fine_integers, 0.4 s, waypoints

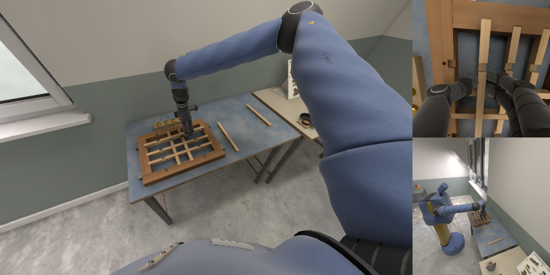R 733 58 55, -3 -2 -100, -95 -32 4, 9, tips 0 -16 176, 15 16 178, -15 16 178. Base. Head -5 47. Camera 137 -9 644, 67 -6 -74, -8 -100 0
73339,5757,5539,25269,-18073,-206,934,0,-1575,17601,1517,1611,17774,-1517,1605,17810,0,0,0,-849,8245

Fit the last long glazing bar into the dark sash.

73123,5575,4939,25210,-18199,-214,0,0,1232,16187,1517,-781,16678,-1517,-888,16705,-29,54,3,-842,8239
